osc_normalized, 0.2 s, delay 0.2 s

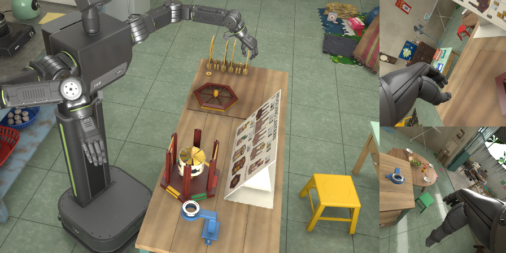R 432 -339 1200, 0 0 -100, 94 -34 0, 81, tips 13 -10 103, 18 89 104, 3 90 105, -11 90 102, -24 88 86. L 395 645 1064, -1 21 -98, -99 -13 -1, 17, tips 13 -24 104, 20 -54 105, 5 -54 106, -8 -34 56, -18 -33 50. Base. Camera 1157 -877 2102, -43 61 -67, 79 62 6

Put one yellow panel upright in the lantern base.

[0.000, 0.000, 0.000, 0.000, 0.000, 0.000, -1.00, 0.000, 0.000, 0.000, 0.000, 0.000, 0.000, 0.000, 0.000, 0.000, 0.000, 0.000, 0.000, 0.000, 0.000, 0.000, -0.129, 0.263, -0.002, 0.009, 0.010, 0.125, 0.56, 0.000, 0.000, 0.000, 0.000, 0.000, 0.000, 0.000, 0.000, 0.000, 0.000, 0.000, 0.000, 0.000, 0.000, 0.000, 0.000, 0.000, 0.000]
